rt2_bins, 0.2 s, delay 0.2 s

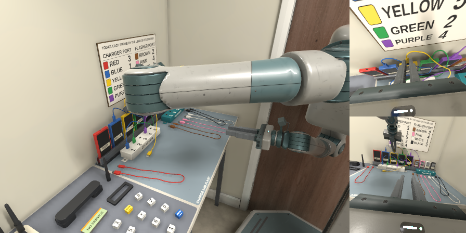R 372 133 113, 96 28 -10, 28 -96 1, 26. L 759 403 185, 66 24 -71, 34 -94 0, 11. Base. Camera 7 814 569, 64 -61 -46, -69 -72 -1

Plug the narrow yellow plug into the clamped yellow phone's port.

0 128 128 128 128 128 128 204 128 128 125 128 128 128 255 128 128 128
